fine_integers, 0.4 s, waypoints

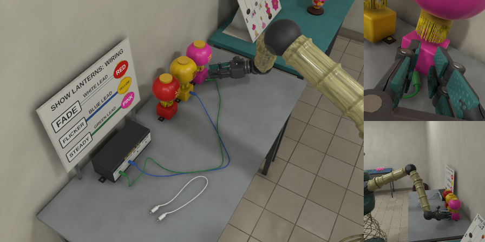R 587 -906 59, 94 -16 -30, -17 -99 0, 22. Base. Camera 764 368 1142, -2 -66 -75, -100 1 1
58718,-90566,5876,24465,-2095,17915,2219,0,0,0

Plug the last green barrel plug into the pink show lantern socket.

58672,-90693,2720,24303,-2354,17893,2220,-1,0,-1
